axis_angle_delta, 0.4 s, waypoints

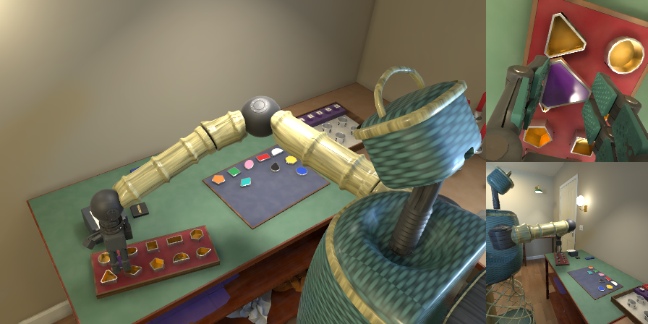R 695 280 80, -1 0 -100, 93 -37 -1, 48. Camera -117 576 1156, 55 -53 -65, -67 -75 4

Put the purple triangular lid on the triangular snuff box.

position: -0.3 2.8 -1.1; rotation: 0.77 -0.62 -0.15 0.3; gripper: 4.0
